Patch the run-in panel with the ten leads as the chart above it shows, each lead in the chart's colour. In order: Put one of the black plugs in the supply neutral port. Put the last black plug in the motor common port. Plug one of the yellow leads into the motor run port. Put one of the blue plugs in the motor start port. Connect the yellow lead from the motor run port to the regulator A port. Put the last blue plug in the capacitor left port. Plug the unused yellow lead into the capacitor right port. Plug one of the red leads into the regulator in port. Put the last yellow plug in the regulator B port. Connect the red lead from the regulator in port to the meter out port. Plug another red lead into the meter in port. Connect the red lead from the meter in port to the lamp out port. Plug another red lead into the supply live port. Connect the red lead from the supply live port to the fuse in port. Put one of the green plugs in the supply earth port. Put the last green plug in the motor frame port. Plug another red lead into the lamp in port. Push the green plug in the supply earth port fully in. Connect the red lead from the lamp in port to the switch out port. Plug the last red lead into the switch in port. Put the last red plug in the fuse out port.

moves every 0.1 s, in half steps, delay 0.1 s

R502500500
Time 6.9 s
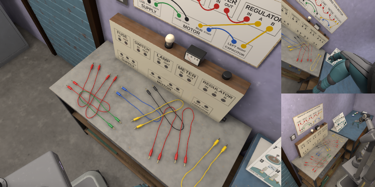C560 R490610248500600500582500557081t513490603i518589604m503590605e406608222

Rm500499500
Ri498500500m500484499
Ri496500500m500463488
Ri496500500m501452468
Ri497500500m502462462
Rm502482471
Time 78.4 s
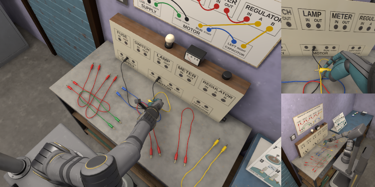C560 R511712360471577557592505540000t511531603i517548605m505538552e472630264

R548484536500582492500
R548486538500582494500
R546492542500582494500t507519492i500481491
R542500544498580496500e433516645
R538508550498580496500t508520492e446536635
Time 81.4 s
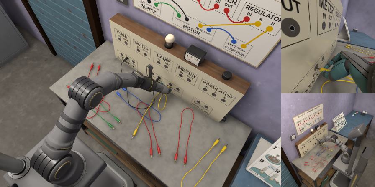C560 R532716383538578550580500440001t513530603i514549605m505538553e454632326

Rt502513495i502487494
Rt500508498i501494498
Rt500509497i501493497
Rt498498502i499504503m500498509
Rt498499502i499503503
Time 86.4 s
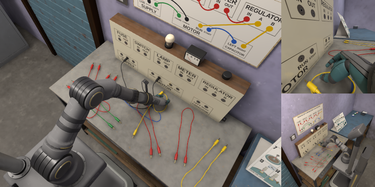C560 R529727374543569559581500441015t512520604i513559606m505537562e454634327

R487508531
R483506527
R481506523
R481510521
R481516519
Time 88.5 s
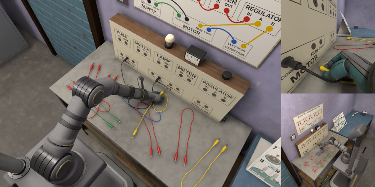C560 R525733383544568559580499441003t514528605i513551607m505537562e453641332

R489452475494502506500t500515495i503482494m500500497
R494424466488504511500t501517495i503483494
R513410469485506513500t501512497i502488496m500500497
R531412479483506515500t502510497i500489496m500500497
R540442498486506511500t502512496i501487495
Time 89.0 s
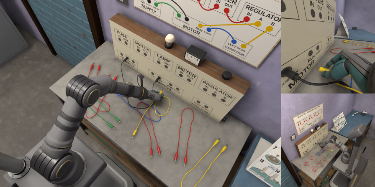C560 R523723378542572555580500439001t512528605i514548606m505537559e451632327

R537476512t502510497i501489496m500500497
R523498515i501489497
R512504509i502490497m500500497
hold
hold
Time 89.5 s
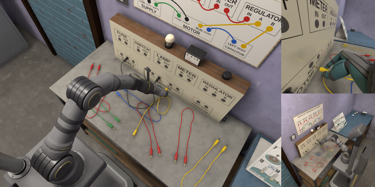C560 R529717379540578549578500437002t512528605i513548607m506537556e453630324

hold
R508500510500502500500
R515502517500504500500
R519502521
R517502517
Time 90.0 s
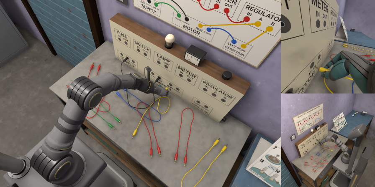C560 R530717380540577549577500437002t512528605i514548607m506537554e454632325

R513500511
R508500508
R506498508t502511497i501488496m500501499
R506500508t504513496i502486495
R506500510t505514496i503484494
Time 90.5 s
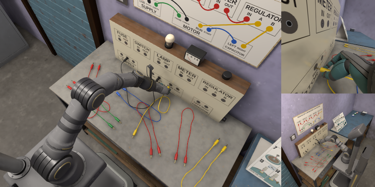C560 R532718382541578548577500436002t510528605i514548607m506537554e455634326

Rt506516495i503483493
Rt504517494i502481492m500500499
Rt503519493i501480491
Rt504519493
hold
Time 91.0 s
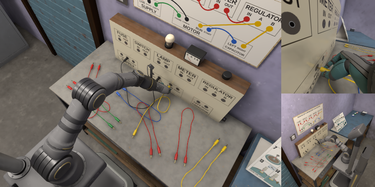C560 R533718383541578548577500436001t511529605i515548606m506538553e456635326

hold
R500496506
R500494508
R502494508
R504496508
R502500508
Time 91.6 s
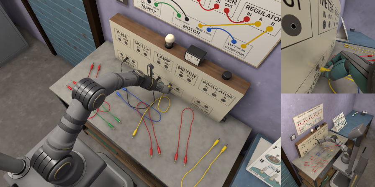C560 R533717383541578548577500436001t511529604i515548606m506538553e456635326

R500502510t506518494
hold
R502498510
R504498508
R506500504
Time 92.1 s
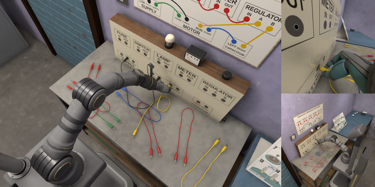C560 R533717384541578548577500436002t512529605i514548606m506538553e456635327

hold
R502500504
hold
hold
Rt502510497i501489496
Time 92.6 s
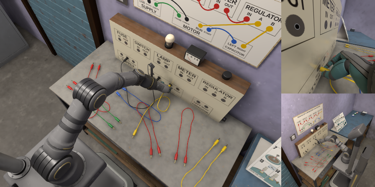C560 R533717384541578548577500436002t512529605i515548606m506538553e456635327

R500498502500500500500t499500500i500499500
R496500496500500502500t500499500i500501500
R491502488498502502500t500498500i500501500
R487504483t501498500i500501500
R483504479498502502500t500497500i500502500
R487502483t501494500i499507499m500499504
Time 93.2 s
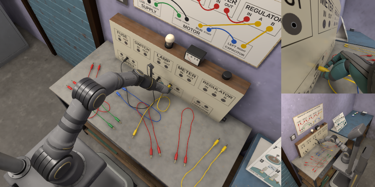C560 R532717383540578547576500435006t512526605i514551607m506538553e456635326

Rt501497500i499505499m500500505
Rm500500506
Rt500501499i499501499m500500505
Rm500499504
Ri499499500m500499503
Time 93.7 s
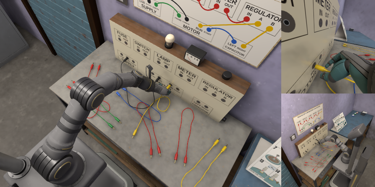C560 R531718381540579547576500435011t512523605i513556605m506537559e455633325

R500500498t500505500i500495500m500500503
Rt500504500
R500498498i501494500
R500498498t500504500i500495500
Rt500504500i500495500
Ri500494500
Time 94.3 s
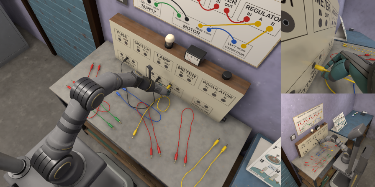C560 R531718381540579547576500435003t512527604i513550606m506537563e455633325

Rt500504500i501494500
Rt501504499i501495498
R502500504t501511496i502489495m500500497
R506498510t501513495i502488494
R511498518t501515495i502488495
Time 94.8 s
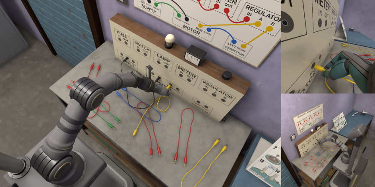C560 R531718381540579547576500435000t512530605i514545606m506537562e455633325

R511496522500500500500t502517494i503482493m500500497
R511496525t503519493i504479491
R509496528t505519492i505474488m500500497
R509496528t505522490i506472486m500500497
R511498524t505524488i506470484
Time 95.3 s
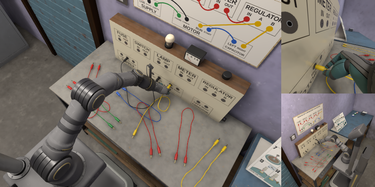C560 R531717382540579546575500434000t511534604i513547606m506537558e456634326

Rt505526487i507469483m500500498
R509496518m500500498
Rm500500498
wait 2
R504496508t505521490i505473486m500501500
R500496498t504508496i503488494m500500503
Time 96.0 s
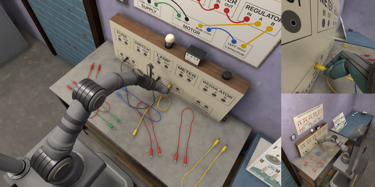C560 R532718383540579545575500434000t510535603i513546606m506537554e456635326

R500496496t503491501i500506499m500499506
R498492496t502486501i499513499m500499507
R490474492500498500500t501485501i498514499m500500506
R479454485500494500500t500489500i498512499
R459440484502474500500t500496500i499504500
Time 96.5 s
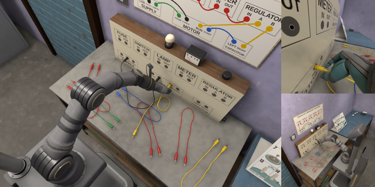C560 R531716382540579547576500435013t513521605i513557605m506536561e455633325

R443436489502450500500i500500501
R428450499504432500500t500501500
R422468510502424502500
R421490520502422502500i500499500
R423506526502422502500
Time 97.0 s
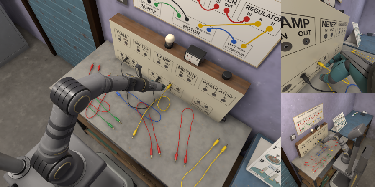C560 R518705382521578560594500467016t513520604i513559606m506537562e448619316

R425518530502420502500
R427522533502420504500
R432522535504418504500
R432524537504418502500
R434526537506420502500
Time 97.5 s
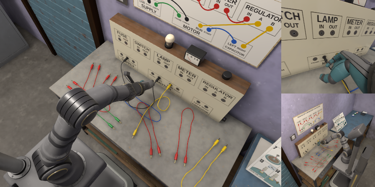C560 R502710388485577562598502521015t513520604i513559606m506537562e455617305

R436532539508420502500
R442544539508420502500
R450554536508422500500
R465562528508438500500
R481562517506458500500
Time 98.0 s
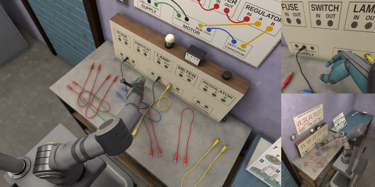C560 R487718394454576546572502569015t513520604i513559606m506537562e478636291

R492546508504478500500
hold
hold
hold
hold
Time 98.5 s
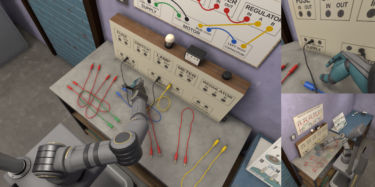C560 R486725396448575541562500579015t513520604i513559606m506537562e486653288

hold
hold
R500500502
hold
hold
R500498502
R500498500
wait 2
R499506516
R496512534
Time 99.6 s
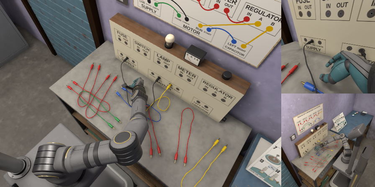C560 R485725396448575541562500578015t513520604i513559606m506537562e485653288

R486518553
R477520559
R462518548
R451516528502500500500
R448510498
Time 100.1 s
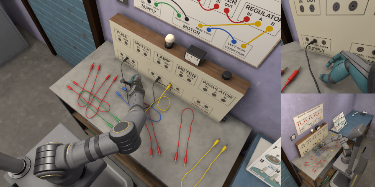C560 R481729405448575541562500579015t513520604i513559606m506537562e484655297

R447506472
R452502452
R459500442
R479506441
R499512446
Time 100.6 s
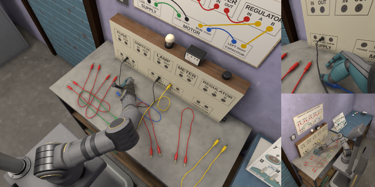C560 R472730399448574542562499578015t513520604i513559606m506537562e482649298

R516516459
R521516471
hold
hold
R504504496
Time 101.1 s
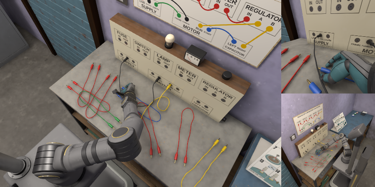C560 R474732392448574542562499578015t514520604i513559606m506537562e484650290

hold
hold
Rt498500500
Rt498504500i499495500
Rt499504500
Rt499504500i500494500
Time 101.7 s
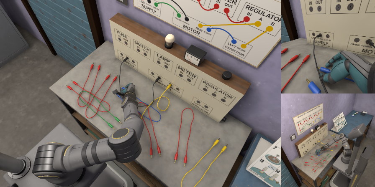C560 R474732392448574542562499579014t514521604i513558606m506537562e485651290

R500504500t499504500i500493499
Rt499504500i500492499
Rt499504500i500493499
Rt499505500i500495500
Rt499505500i501495500
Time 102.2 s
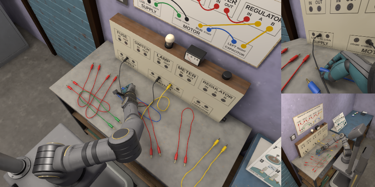C560 R474732392448574542562499579005t514526605i513550605m506537562e485651290

Rt499502500i500499500
Rt499508498i501492498
Rt500515495i502486495m500500497
Rt500519493i503482493
hold
Rm500500497
hold
Rm500500497
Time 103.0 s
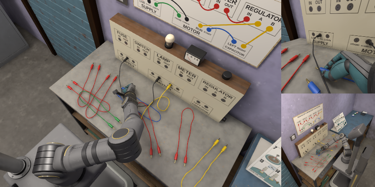C560 R474732392448574542562499578001t514528605i513548606m506537558e485651290

hold
Rm500500497
R504502502
R512500499
R526498499m500501498
R544496496
R556490495
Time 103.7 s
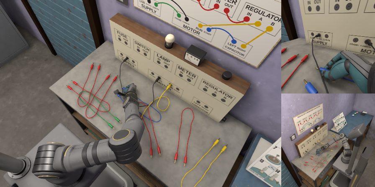C560 R476732392448574542562500579002t514528605i514548606m506537554e485651289

R564484491t500513496i502487495
R558472489t500508498i501491497
R541460488
R533440484500512500500
R537418476498532500500t500510497
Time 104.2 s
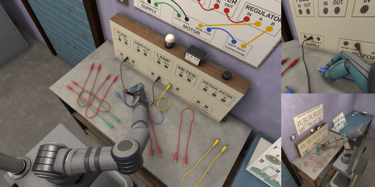C560 R487728390448574542562500578003t513527605i513548606m506538553e487656282

R549408468498554500500
R562418459496568500500
R572438455496576500500t501511497i502490497
R582458450496580498500t502513496i502488496
R586472450498582498500t502514495i503486495
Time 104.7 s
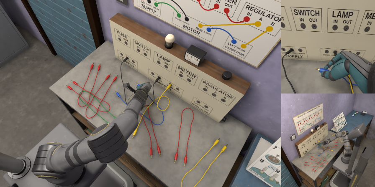C560 R498713383466575557587502549003t512528605i513548606m506538553e475630286

R588480450498582498500t502516495i502485494
R588486450498582498500t502517494i503483493
R588490452496580498500t502518493i502482492
R588494452496580498500e446494579
R590496454496580498500t504517494e460510576
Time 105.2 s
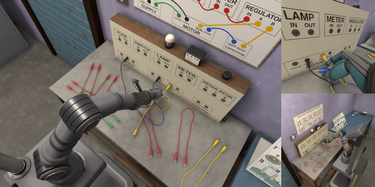C560 R516710374501576565600502496000t511530604i520546606m506538553e458617301

R594506464496582498500e480528579
R597522481494582498500t508516494e504554582
R582538502494570500500e522570577
R555548523494550500500
R527544531496530500500t508517494i498482492
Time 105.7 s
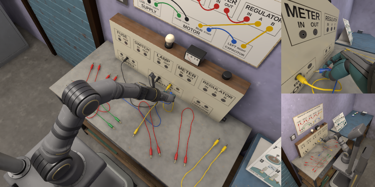C560 R536712369535577553584500445000t511530604i519546606m506538553e454623316

R509528524498514500500
hold
Rt504512496i501488496
Rt498508497i501493497
hold
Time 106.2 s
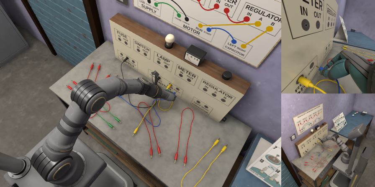C560 R538716372539578549578500438001t519529605i513548606m506538553e457630321

R502500500t496507498
R506498506500498500500t497508498
R511498512500496500500
R513498515
R513500513
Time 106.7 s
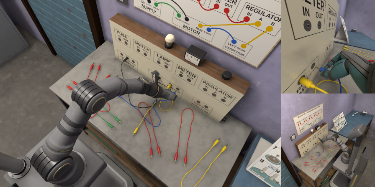C560 R539716373539578549579500439002t515528605i513548606m506538553e457631322

R511500512
R508502508
R506502506
R504502504
R504502504
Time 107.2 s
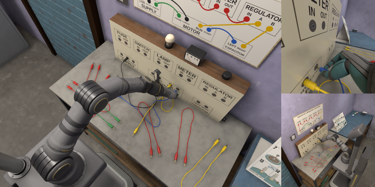C560 R541717375538578550579500439002t515528605i513548606m506538553e459633322

hold
R502500504
hold
Rt500510497i502489497
Rt500512496i502488496
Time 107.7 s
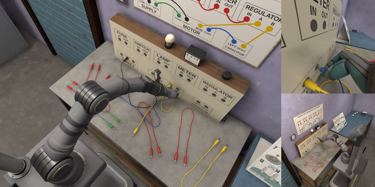C560 R541717376539578550579500439002t514528605i513548606m506538553e459633322

Rt500513496i503486495
Rt500515495i503484494
R502500502t500517494i503482492
R504500502
R506498504
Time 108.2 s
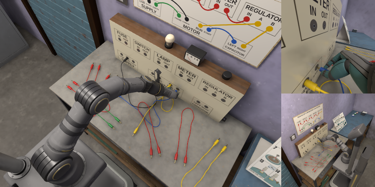C560 R541717376539578549579500439001t514529605i515548606m506538553e459633322

R506496504
R506498506
R502502508
Rt503517494
R500500508
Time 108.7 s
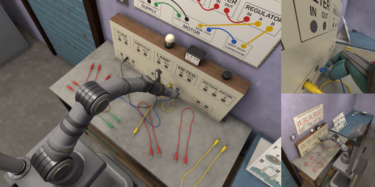C560 R542716376539578549579500439001t512529605i516547606m506538553e459634322

R502500508
R504500508
R504502506
hold
R502500506
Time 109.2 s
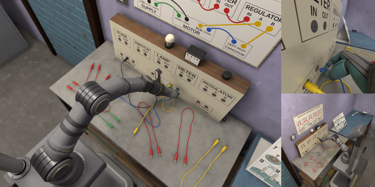C560 R542716376539578549579500439001t512529605i516547606m506538553e460634322

Rt505517494
R502500508
hold
hold
hold
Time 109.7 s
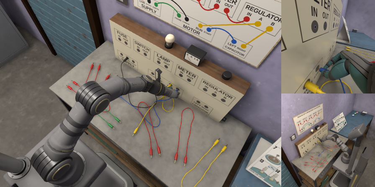C560 R542716377539578549579500439001t514529605i516547606m506538553e460634322

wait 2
R502500504
hold
R504498506
R502500506
R502502508
R500502508
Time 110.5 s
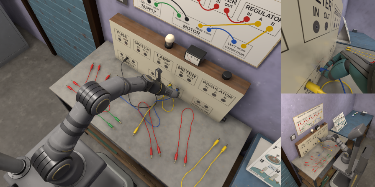C560 R542716377539578549579500439001t514529605i516547606m506538553e460634323

R502500508
R504500506
R506502506
R504502506
hold
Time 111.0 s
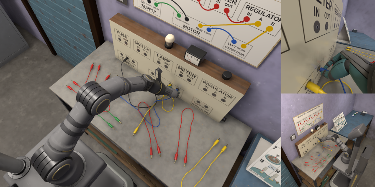C560 R543716377539578549579500439001t514529605i516547606m506538553e460635323

Rt505518493i501484493
hold
hold
Rt502509497i499491496
R500500506t499500500i499500500
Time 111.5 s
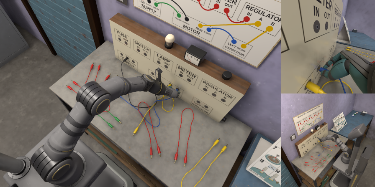C560 R542716377539578549579500439001t515529605i517547606m506538553e460635323

R496502500500502500500t499499500i499501500
R490504490500504502500t500498500i500501500
R485506481500508502500t500498500i500501500
R481506475498508502500t500497500i500502500
R485502481t500495499i499506499m500499503
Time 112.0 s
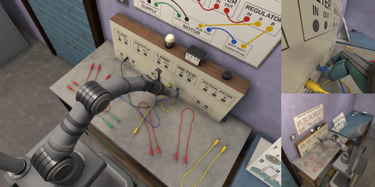C560 R541717376539578549578500437005t514526605i516550606m506538553e459634323

Rt500496500i498506499m500500505
R498500496500502500500t499499500i497504500
Ri498501500m499500505
Rm499499504
Rm500500502
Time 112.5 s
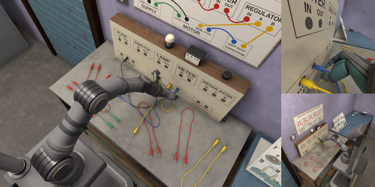C560 R539717374540579547576500435011t513523605i513556606m506538558e458633322

R500500500t500506500i500494500m500500503
Ri500495500m500500502
Rt500506500i500495500
Rt500506500i501494500
Rt500505500i501494500
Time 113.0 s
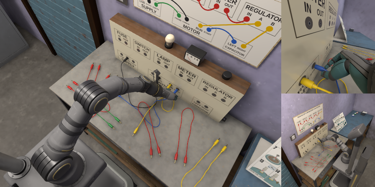C560 R539717374540578547576500435003t513528605i513551606m505537562e458633322

Rt500506500i501494500
Rt500505498i500495498
Rt501513495i502487495m500500498
R502500504t502519491i503481490m500500497
R506498510t501514495i502487495
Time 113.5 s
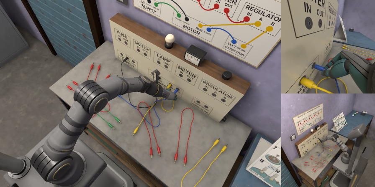C560 R539717374540579547576500435000t513532605i513547606m505537562e458633322

R509498516500500502500i502487494m500500497
R511496524t502516494i502484493m500500497
R509496526t503518492i504481491
R507496528t504521491i504478490m500500497
R507498526t504523489i505476488
